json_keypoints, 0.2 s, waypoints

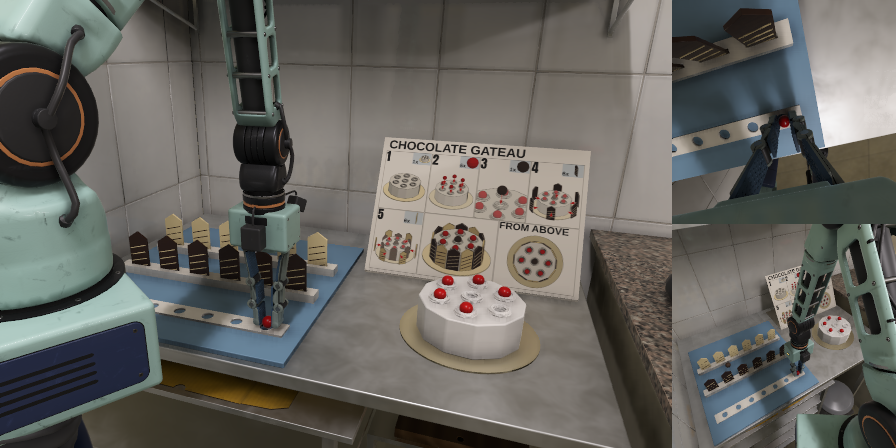R 358 152 840, 1 0 -100, 55 -83 0, 19. Base. Camera -16 -477 1251, 60 73 -33, 78 -63 2
{"arm": {"points": [357.3, 152.1, 960.4, 347.2, 168.2, 840.4, 368.6, 136.1, 840.5]}, "base": [0.0, 0.0, 0.000]}

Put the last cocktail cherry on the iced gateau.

{"arm": {"points": [375.0, 135.4, 990.1, 365.8, 151.1, 870.0, 386.8, 120.0, 870.2]}, "base": [-0.1, -0.1, 0.000]}
